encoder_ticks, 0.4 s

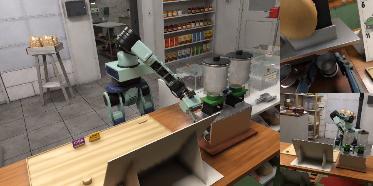R joints 29 74 44 112 14 -60 -49, 677 60 64, 86 -3 -51, -3 -100 1, 54. Torso joints 439. Base. Camera 1256 -618 647, -80 45 -41, 52 85 -8
2376,2888,2544,3326,2205,1361,1491,54,439,0,0,2048

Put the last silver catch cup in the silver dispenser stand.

2375,2889,2542,3325,2211,1370,1491,45,439,0,0,2048
